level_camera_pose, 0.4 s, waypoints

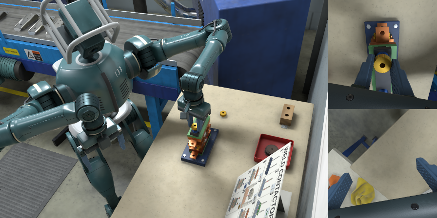R -270 799 645, 0 100 0, 80 0 60, 110. L 16 906 842, 0 100 0, -79 0 61, 28. Base. Camera 1076, -8 69 72, 99 11 0
R432700411500600500580500560110 L504726461500600500421500561028 B500500500

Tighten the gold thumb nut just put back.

L504727460500600500505500600000
